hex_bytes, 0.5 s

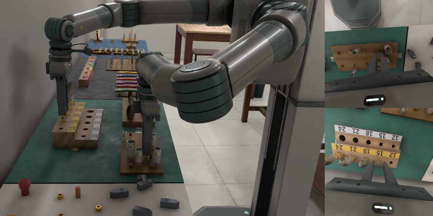R -303 422 1090, 0 100 0, 9 0 -100, 32. L -21 481 943, 0 100 0, 17 0 -98, 11. Base. Camera 522, 2 34 94, 100 -5 0

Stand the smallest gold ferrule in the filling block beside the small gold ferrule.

8577975E6800800800C5F7D07E55CC800800800FFF800800800
